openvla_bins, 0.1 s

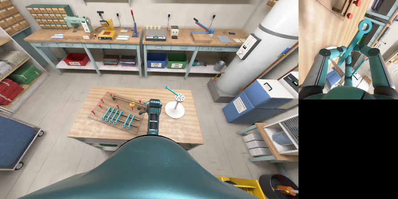R 31 49 831, 7 -21 98, 22 -95 -22, 22, tips 0 -14 152, 19 11 153, -19 11 153. Base. Head 3 55. Camera 1697, 0 -58 -82

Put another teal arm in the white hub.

141 119 123 132 126 163 11 128 128 128 128 128 128 128 128 128 128 128 128 128 128
